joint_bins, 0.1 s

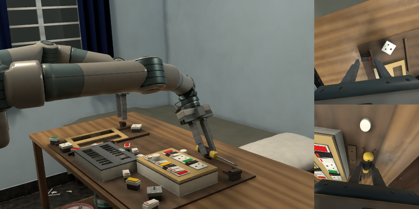R joints 89 10 -112 50 -99 92 -47, 775 -230 55, 0 -49 -87, 100 -1 1, 32. L joints 95 36 -114 58 -75 75 11, 757 392 73, 0 0 -100, -14 -99 0, 55. Torso joints 664. Base. Camera -80 -1215 544, 53 81 -23, 83 -56 -6

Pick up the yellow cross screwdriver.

135 139 132 152 131 128 134 41 128 128 128 128 128 128 128 109 128 128 128 128
